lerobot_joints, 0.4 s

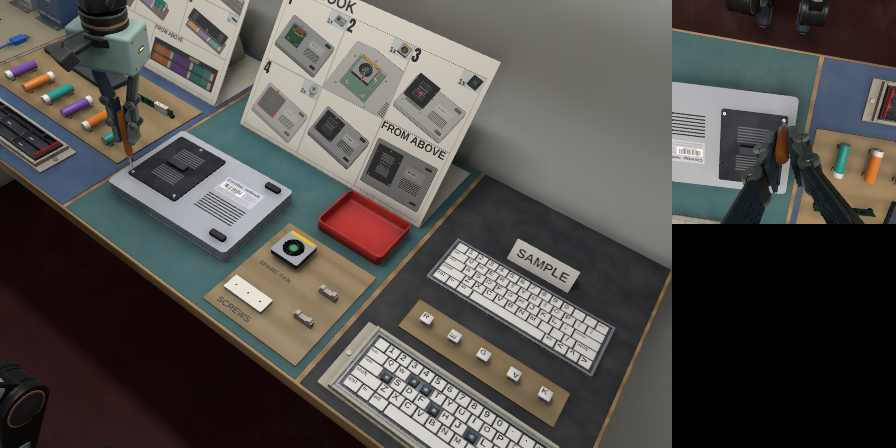R joints -48 37 -45 112 34 48 139, 462 85 117, -3 -2 -100, -42 91 0, 11. Torso joints 371. Base. Camera 21 -596 739, 59 35 -73, 59 -80 9
{"j1.pos": -47.6, "j2.pos": 36.6, "j3.pos": -45.4, "j4.pos": 112.2, "j5.pos": 33.9, "j6.pos": 47.6, "j7.pos": 138.5, "grip.pos": 8, "t1.pos": 371.3, "forward.pos": 0.0, "left.pos": 0.0, "turn_left.pos": 0.0}

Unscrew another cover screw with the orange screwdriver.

{"j1.pos": -47.3, "j2.pos": 36.9, "j3.pos": -45.1, "j4.pos": 112.4, "j5.pos": 34.2, "j6.pos": 47.2, "j7.pos": 138.5, "grip.pos": 4, "t1.pos": 371.3, "forward.pos": -0.2, "left.pos": 0.1, "turn_left.pos": 0.0}
